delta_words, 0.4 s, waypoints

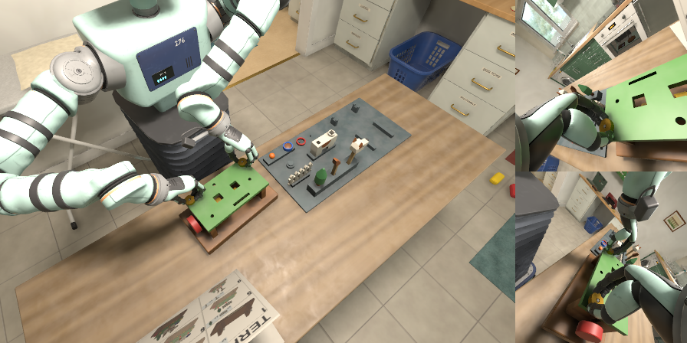R -177 580 297, 0 100 0, 85 0 52, 15, tips 14 25 104, 19 51 104, 6 53 104. L -52 580 410, 0 100 0, -97 0 24, 18, tips 13 -27 103, 20 -58 105, 5 -57 105. Base. Camera 699, -1 84 54, 100 1 0

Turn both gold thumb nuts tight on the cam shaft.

R right 1 up 1 away 1 cw 21 close 15t503526489i499490497m498486494 L away 1 cw 26 close 18t503474488i498517495m499514494 B500500500
